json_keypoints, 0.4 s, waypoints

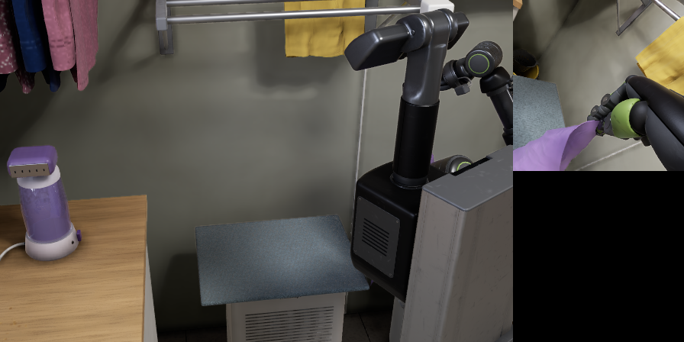R 304 -299 520, 20 6 -98, 93 30 21, 0, tips 6 48 110, 24 49 109, 9 57 117, -12 48 55, -26 46 51. Camera -578 814 1149, 70 -52 -50, -60 -80 -1
{"arm": {"points": [279.5, -307.1, 637.0, 294.4, -302.4, 517.6, 313.0, -296.4, 521.9], "thumb": [6.1, 47.9, 109.8], "index": [24.4, 49.4, 108.7], "middle": [8.6, 57.3, 116.7], "ring": [-12.0, 48.1, 54.8], "little": [-25.7, 45.7, 50.6]}}

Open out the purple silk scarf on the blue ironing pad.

{"arm": {"points": [279.4, -307.1, 637.1, 294.3, -302.3, 517.7, 313.0, -296.4, 522.0], "thumb": [22.6, 82.9, 89.0], "index": [21.2, 38.0, 102.9], "middle": [2.9, 31.6, 102.4], "ring": [-12.1, 47.4, 55.0], "little": [-25.5, 45.7, 50.6]}}
